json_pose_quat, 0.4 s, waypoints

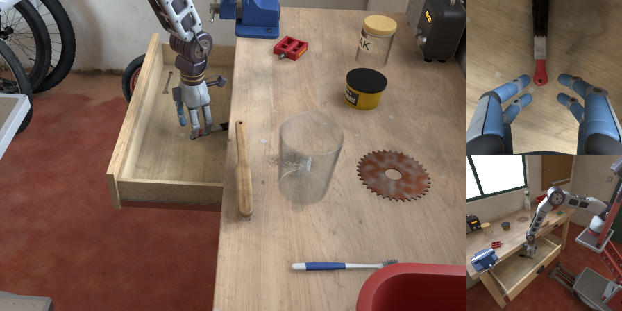R 609 445 43, 0 0 -100, 50 -86 0, 44, tips 18 -30 147, 18 30 147, -18 30 147, -18 -30 147. Camera 739 -575 890, -2 73 -68, 100 5 3
{"arm": {"position": [0.609, 0.445, 0.043], "rotation": [0.001, -0.965, -0.261, -0.002], "gripper": 0.044, "thumb": [0.018, -0.030, 0.147], "index": [0.018, 0.030, 0.147], "middle": [-0.018, 0.030, 0.147], "ring": [-0.018, -0.030, 0.147]}}

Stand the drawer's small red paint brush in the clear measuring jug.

{"arm": {"position": [0.606, 0.453, 0.026], "rotation": [0.002, -0.971, -0.239, -0.003], "thumb": [0.018, -0.029, 0.147], "index": [0.018, 0.029, 0.147], "middle": [-0.018, 0.029, 0.147], "ring": [-0.018, -0.029, 0.147]}}
